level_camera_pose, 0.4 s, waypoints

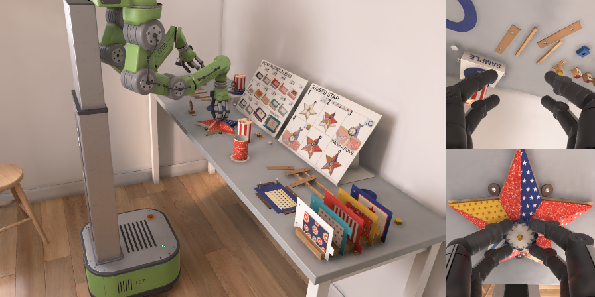R 11 704 1772, 0 100 0, 44 0 -90, 18, tips 19 -16 145, 18 17 145, -18 18 146, -18 -19 146. L -131 579 2146, 38 82 42, -77 4 63, 56, tips 18 36 147, 18 -36 147, -18 -35 147, -18 36 147. Base. Camera 763, 2 44 90, 100 -4 0
R503676693500600500544500410018t500500500i500500500m500500500r500500500 L467645786538582542423504563056t500500500i500500500m500500500r500500500 B500500500

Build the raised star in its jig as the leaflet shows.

R503676693500600500545500410048t499484501i500516501m500516501r500486501 Lm500501500
